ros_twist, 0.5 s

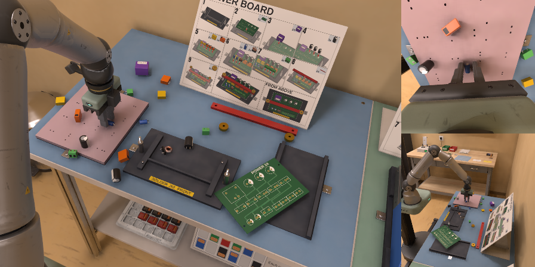R 522 172 18, 0 1 -100, 100 2 0, 21. Base. Camera -12 -298 760, 61 22 -76, 40 -92 6

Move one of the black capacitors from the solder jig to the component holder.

twist: {linear: {x: 0.002, y: -0.013, z: 0.038}, angular: {x: -0.01, y: 0.05, z: -0.14}}
gripper: {position: 0.021}
cmd_vel: {linear: {x: 0.000, y: 0.000}, angular: {z: 0.000}}
